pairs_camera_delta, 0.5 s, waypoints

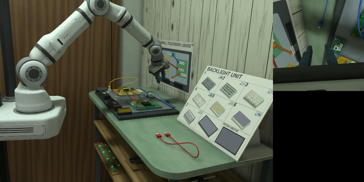R 142 -68 1472, 21 71 67, -78 54 -33, 31. Base. Camera 426, 2 -97 -24

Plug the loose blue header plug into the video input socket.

position x=+47 y=+65 z=+42 rotation rx=+2.7 ry=+14.4 rz=+34.2 | base forward=+0 left=+0 turn_left=+0.0
